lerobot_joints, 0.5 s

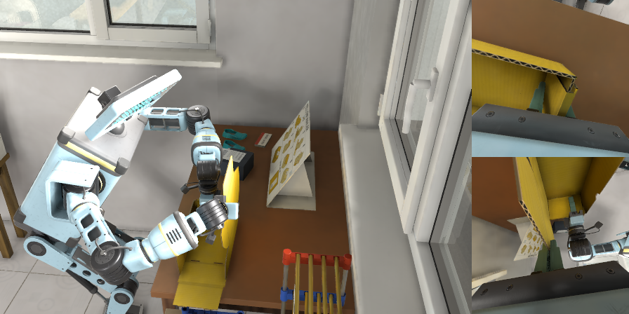R joints 115 61 -60 88 131 -79 -58, 558 -269 233, 10 82 -56, -99 8 -7, 3. L joints 128 1 -97 85 94 -83 -99, 479 -73 29, 0 -1 -100, 4 100 -1, 21. Torso joints 297. Base. Camera 671 -1514 1253, -5 83 -55, 100 6 -1
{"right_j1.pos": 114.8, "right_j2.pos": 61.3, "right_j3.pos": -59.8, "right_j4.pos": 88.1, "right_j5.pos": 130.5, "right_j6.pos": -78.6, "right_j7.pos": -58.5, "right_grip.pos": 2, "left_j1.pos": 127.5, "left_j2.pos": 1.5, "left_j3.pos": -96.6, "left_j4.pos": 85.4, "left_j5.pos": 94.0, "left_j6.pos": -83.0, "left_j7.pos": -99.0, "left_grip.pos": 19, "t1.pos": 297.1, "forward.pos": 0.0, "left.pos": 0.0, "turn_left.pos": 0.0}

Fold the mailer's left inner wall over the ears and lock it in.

{"right_j1.pos": 114.2, "right_j2.pos": 61.0, "right_j3.pos": -60.4, "right_j4.pos": 87.9, "right_j5.pos": 130.4, "right_j6.pos": -78.9, "right_j7.pos": -58.4, "right_grip.pos": 0, "left_j1.pos": 127.8, "left_j2.pos": 0.4, "left_j3.pos": -97.1, "left_j4.pos": 83.9, "left_j5.pos": 94.5, "left_j6.pos": -84.5, "left_j7.pos": -98.5, "left_grip.pos": 28, "t1.pos": 296.9, "forward.pos": 0.1, "left.pos": 0.0, "turn_left.pos": 0.0}
